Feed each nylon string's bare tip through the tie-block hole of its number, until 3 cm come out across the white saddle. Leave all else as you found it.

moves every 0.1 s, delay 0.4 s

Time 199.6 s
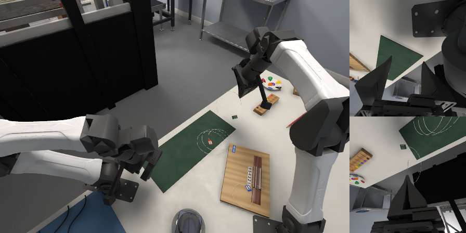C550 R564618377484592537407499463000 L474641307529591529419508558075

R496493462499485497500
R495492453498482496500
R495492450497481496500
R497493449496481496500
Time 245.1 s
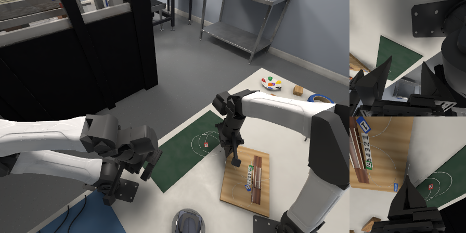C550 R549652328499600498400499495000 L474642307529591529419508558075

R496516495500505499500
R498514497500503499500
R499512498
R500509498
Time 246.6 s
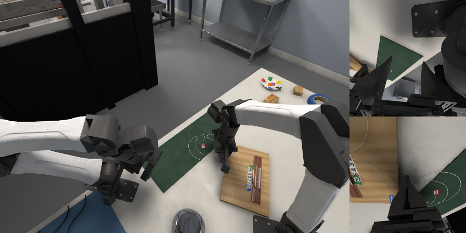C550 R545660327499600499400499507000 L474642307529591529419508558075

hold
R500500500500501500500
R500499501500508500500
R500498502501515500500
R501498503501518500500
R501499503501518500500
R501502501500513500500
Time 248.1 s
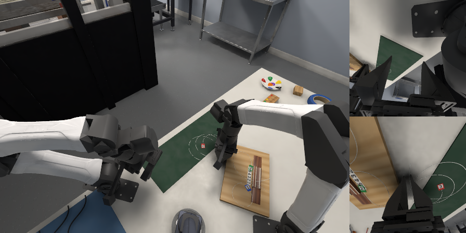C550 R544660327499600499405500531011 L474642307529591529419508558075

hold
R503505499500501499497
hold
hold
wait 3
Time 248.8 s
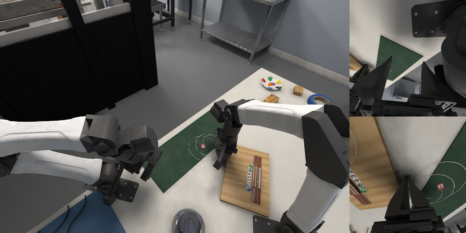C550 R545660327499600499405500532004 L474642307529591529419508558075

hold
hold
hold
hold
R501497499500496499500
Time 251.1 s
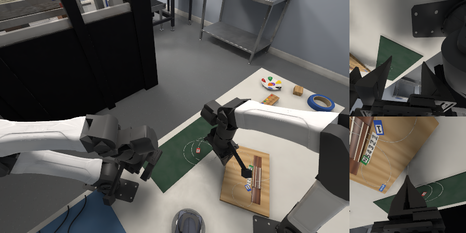C550 R545651319499600500414499449000 L474642307529591529419508558075

R507500493501480500500
R508501494501480501500
R508501495501480501500
R508502496501480501500
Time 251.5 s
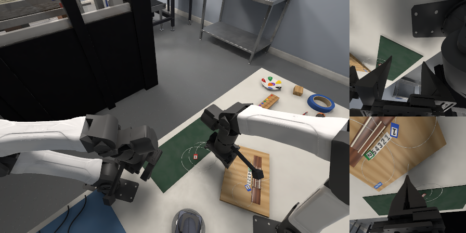C550 R547651316499600500431499428000 L474642307529591529419508558075

R508502497501480501500
R508503498501480501500
R507504498500480501500
R508505498500481501500
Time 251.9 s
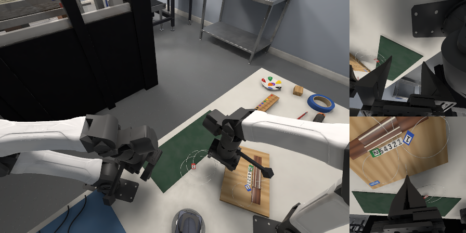C550 R551651314499600500452500412000 L474642307529591529419508558075

R509505499500482501500
R509505500501484501500
R509505501501488501500
R507503500501493501500
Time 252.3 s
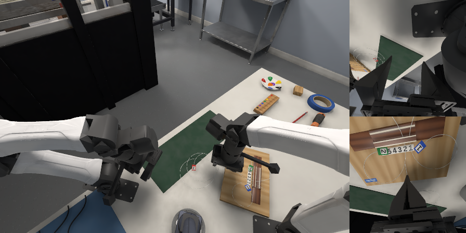C550 R554653314498600500476500403000 L474642307529591529419508558075

hold
R500500500500499501500
hold
R500500501
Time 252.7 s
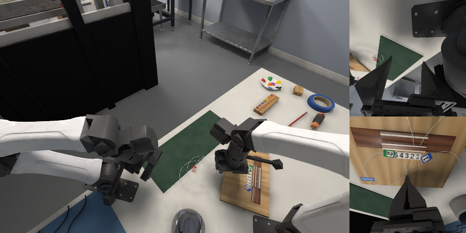C550 R558655313498600500495500400000 L474642307529591529419508558075

hold
hold
hold
hold
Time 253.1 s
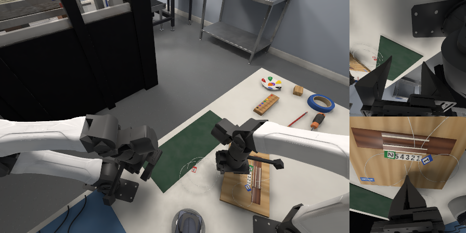C550 R558655313498600500497500400000 L474642307529591529419508558075

hold
R503501500500506498500
R507502500500512496500
R509502500499515495500
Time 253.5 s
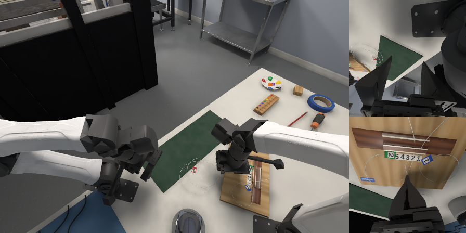C550 R558655313498600500497500400000 L474642307529591529419508558075

R508501500499515496500
R507501501500515496500
R506501501501514496500
R505501501
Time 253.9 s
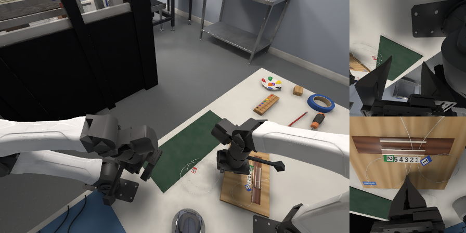C550 R560656313501600500487500401000 L474642307529591529419508558075

R504501501501504500500
R503501501501501500500
hold
R502500500
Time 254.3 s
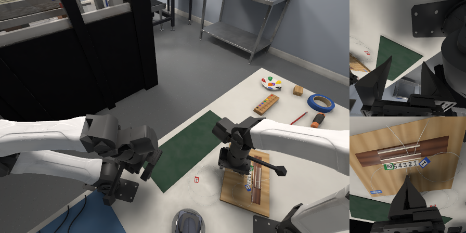C550 R562656313506600499469501405000 L474642307529591529419508558075

hold
hold
R501500499501498503500
R501500499501495505500
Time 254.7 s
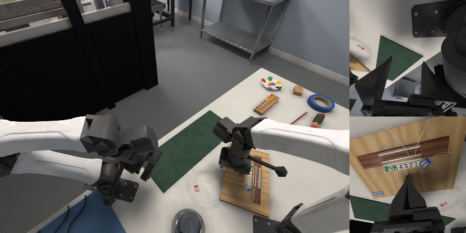C550 R563656313506600500468501405000 L474642307529591529419508558075

R501500499502493506500
R501500499502493506500
hold
hold
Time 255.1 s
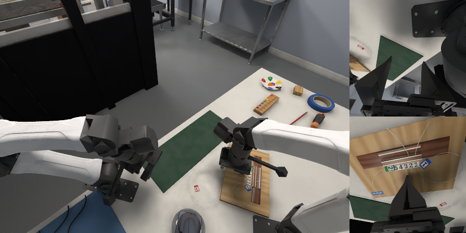C550 R563656313504600500469501405000 L474642307529591529419508558075

R500500500
hold
hold
R500499501
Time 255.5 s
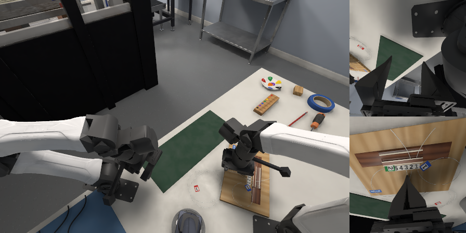C550 R563656312498600501476501403000 L474642307529591529419508558075

R499498501501499501500
R500497500500498501500
R501498499499497500500
R502498498499496499500
R503497498498495499500
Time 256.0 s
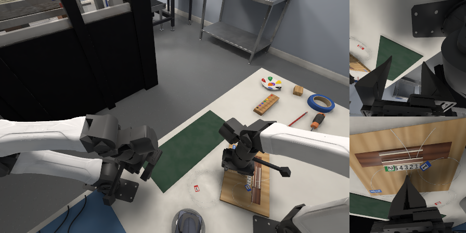C550 R563656312498600501476501403000 L474642307529591529419508558075

hold
R501498500
hold
hold
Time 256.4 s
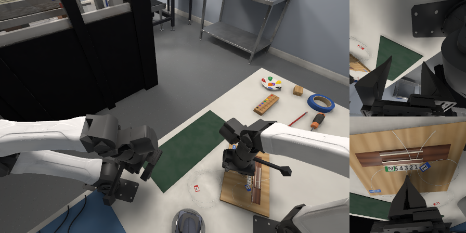C550 R563656312499600500479500402000 L474642307529591529419508558075

R503499500501502500500
R506500500501505500500
R509501499501506500500
R510502497501506499500
R509501496500506499500
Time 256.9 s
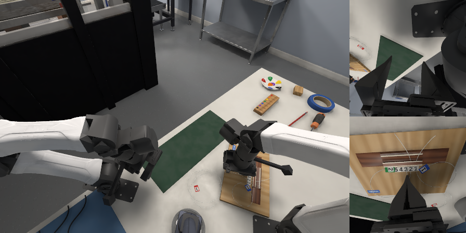C550 R564656311500600499482499402000 L474642307529591529419508558075

R509501497500505499500
R507500498
R505500497500502499500
hold
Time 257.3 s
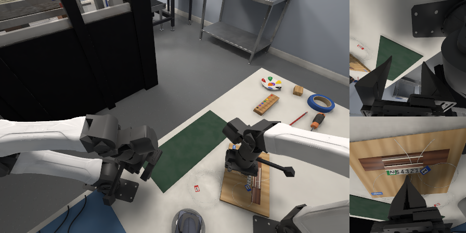C550 R566656311499600500476500403000 L474642307529591529419508558075

hold
R503499498500502499500
R503499498500503499500
R503499498500504498500
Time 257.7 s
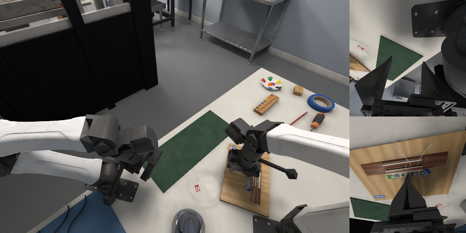C550 R568656311499600500473500404000 L474642307529591529419508558075

R503499497500504498500
R503499498500504498500
hold
hold
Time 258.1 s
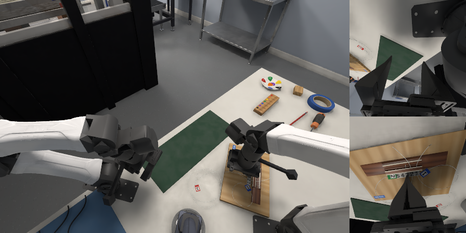C550 R568656311499600500471500404000 L474642307529591529419508558075

R504498500500500498500
R505498501
R504498501500500498500
hold
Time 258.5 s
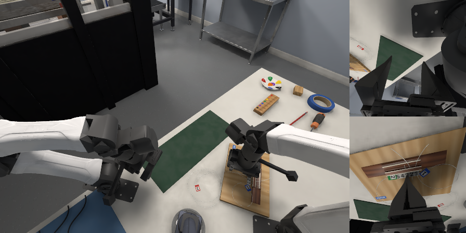C550 R568656310500600500468501405000 L474642307529591529419508558075

hold
hold
R504498500500500498510
hold
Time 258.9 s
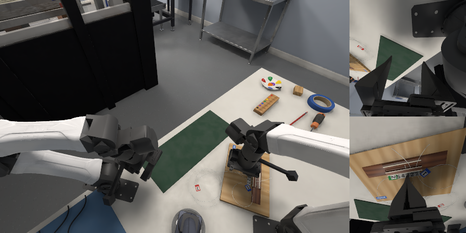C550 R568656311501600501468501405000 L474642307529591529419508558075

hold
hold
hold
hold
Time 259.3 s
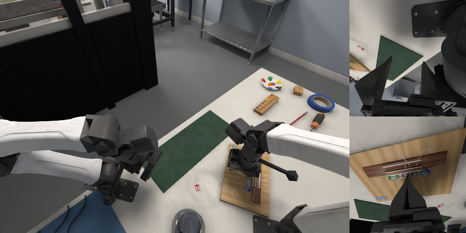C550 R568656311501600501468501405003 L474642307529591529419508558075

R501496500502500504500
R500493500503500509500
R501491499505500514500
R502492498505499516500
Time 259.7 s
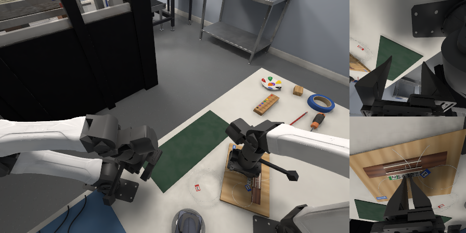C550 R569656311502600501468501405010 L474642307529591529419508558075

R504494497506499517500
R505496497506500518503
R506497496506500518500
R506498496506499518495
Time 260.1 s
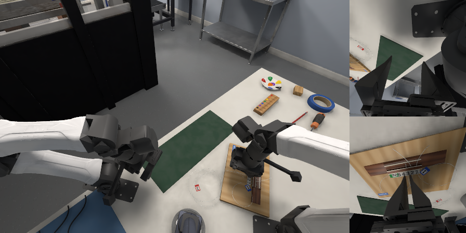C550 R569654311491599505467501405010 L474642307529591529419508558075

R506501495506499518500
R506504494505500518500
R505506493503500517500
R504507494502500515500
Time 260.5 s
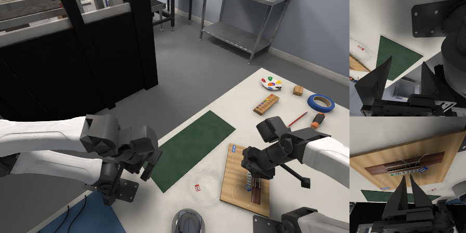C550 R571652310468594512467501406013 L474642307529591529419508558075

R502506496501500510500
hold
hold
hold
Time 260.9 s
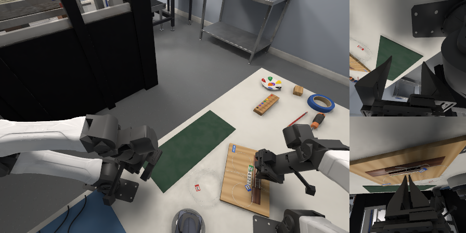C550 R573652309447583518467500406006 L474642307529591529419508558075

R499504498500500500500
R499506499500500499500
R500507499
R500507498
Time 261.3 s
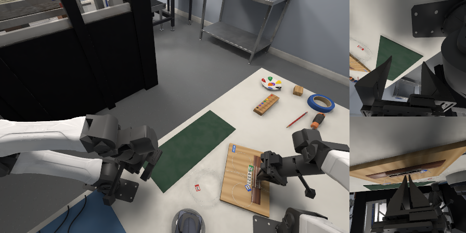C550 R574654308441578520467499406006 L474642307529591529419508558075

R500506498499500500500
R499505499
hold
hold
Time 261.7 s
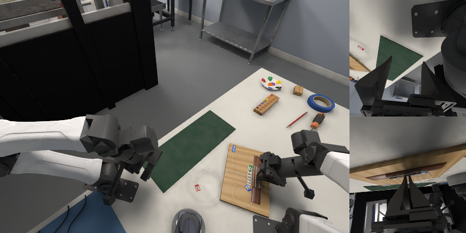C550 R574655308441578520467500406006 L474642307529591529419508558075

hold
R500504496498500499497
hold
hold
hold
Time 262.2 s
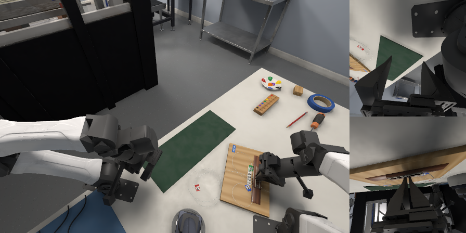C550 R574656309441578521467500406006 L474642307529591529419508558075

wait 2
R500500498498500498500
R500497499498500496500
R500496500498500494500
R501495501498501494500
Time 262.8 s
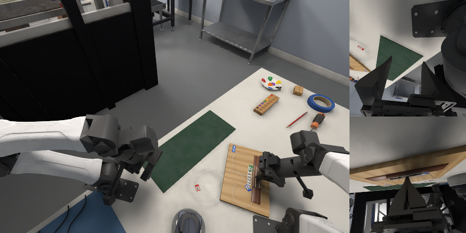C550 R574656309441578521467500406000 L474642307529591529419508558075

R501496501499501496500
hold
hold
R502496501
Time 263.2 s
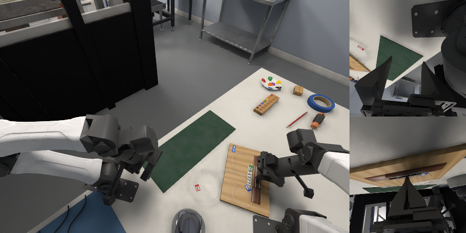C550 R573655308445582518467500405000 L474642307529591529419508558075

R503495501501500499500
R503493500
R504493499501500500500
R506491498
R508490499
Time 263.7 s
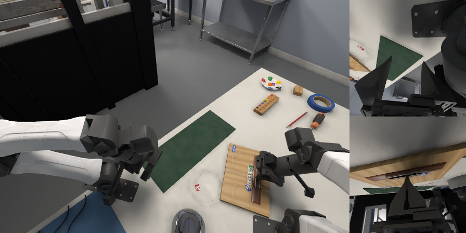C550 R574655308447583518467499406000 L474642307529591529419508558075

R508488500
R509489500
R510490498
R510491497
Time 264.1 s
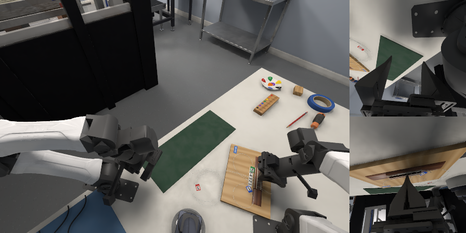C550 R575654307448583517467499406000 L474642307529591529419508558075

R510492496
R510493496
R506494498
hold
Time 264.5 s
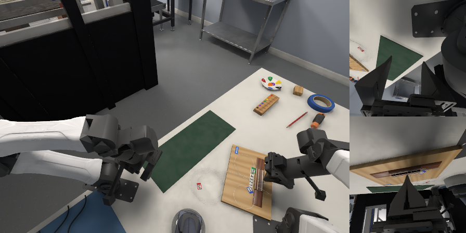C550 R579651305448583518467499406000 L474642307529591529419508558075

hold
hold
R500497502
hold
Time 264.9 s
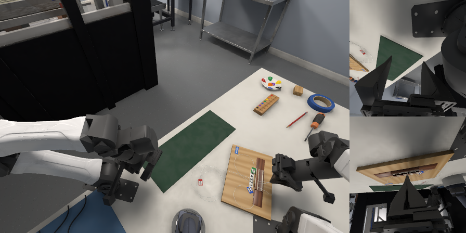C550 R583650303448583518467500406000 L474642307529591529419508558075

hold
hold
R500497502
hold
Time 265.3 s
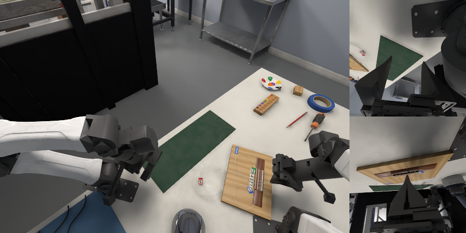C550 R583650303448583518467499406000 L474642307529591529419508558075

hold
hold
hold
hold
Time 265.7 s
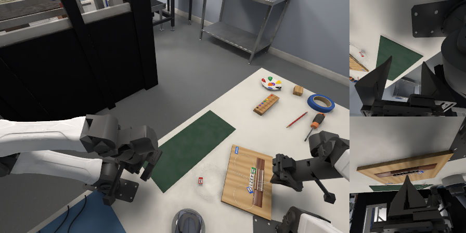C550 R583650303448583518467500406000 L474642307529591529419508558075

hold
hold
hold
hold
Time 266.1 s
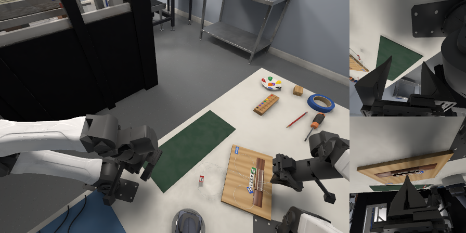C550 R583650303448583518467500406000 L474642307529591529419508558075

hold
hold
hold
hold
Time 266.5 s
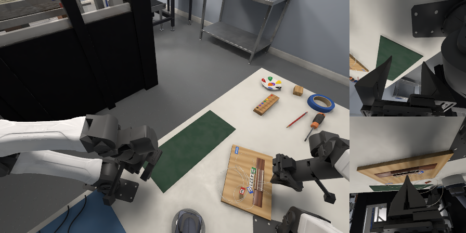C550 R583650303448583518467500406000 L474642307529591529419508558075

hold
hold
hold
hold
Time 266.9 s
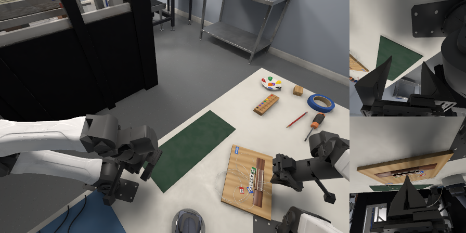C550 R583650303448583518467500406000 L474642307529591529419508558075

hold
hold
R500499499500500502500
R501501496498500502500
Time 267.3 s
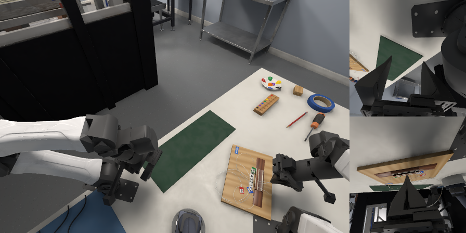C550 R583650303448583518467500406000 L474642307529591529419508558075

R503503494
R504503495499499500500
R504502496
hold
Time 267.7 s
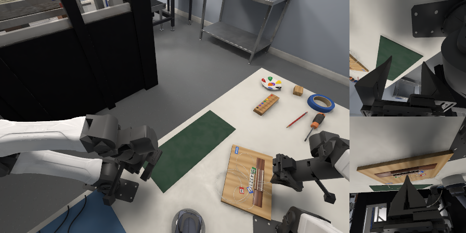C550 R583650303447583518467499406000 L474642307529591529419508558075

hold
hold
R500501498499500499513
hold
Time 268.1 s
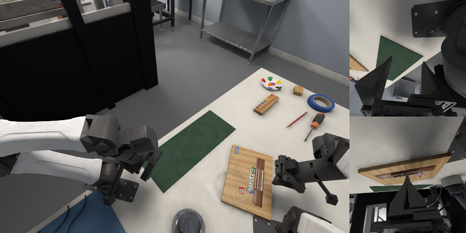C550 R584650301447583517467498405000 L474642307529591529419508558075

hold
R500501498499500500500
hold
hold
R501497498
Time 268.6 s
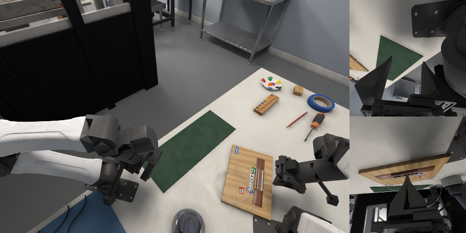C550 R584650301447583517467498405000 L474642307529591529419508558075

R503491499500500500500
R506483500501501500500
R508478501502503501500
R509476502505507501532
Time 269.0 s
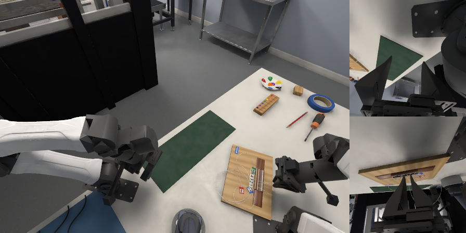C550 R584650301447583517467498406013 L474642307529591529419508558075

R511476503509512501500
R512479504509514501500
R510484505504513502500
R508488506499510503500
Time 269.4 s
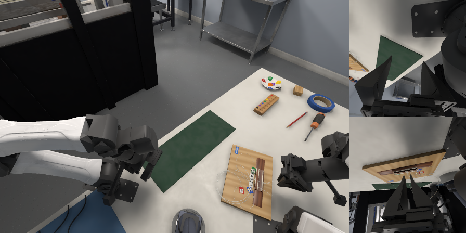C550 R586644300446582518464498407015 L474642307529591529419508558075

R507489506496510504500
R508488508497511504500
R511485512501515503500
R513482515503517502500
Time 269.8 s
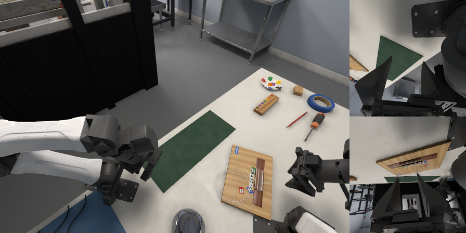C550 R591638302450580533449504414045 L474642307529591529419508558075

R514480516504518502500
R512479517504518502500
R509481517504516502500
R506485514504512501500
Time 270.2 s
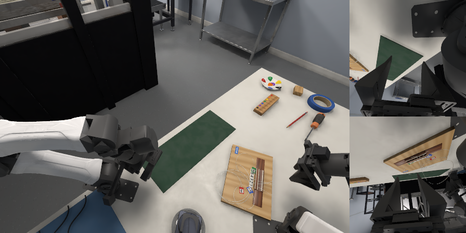C550 R594634305453579539435499424045 L474642307529591529419508558075

hold
R501494504502502500500
hold
hold
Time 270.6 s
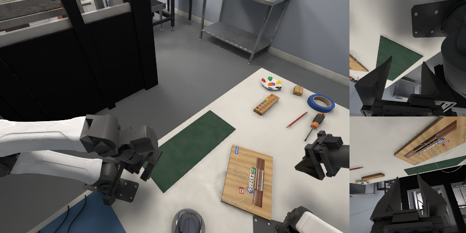C550 R598627311461576551420500440045 L474642307529591529419508558075

hold
hold
hold
hold
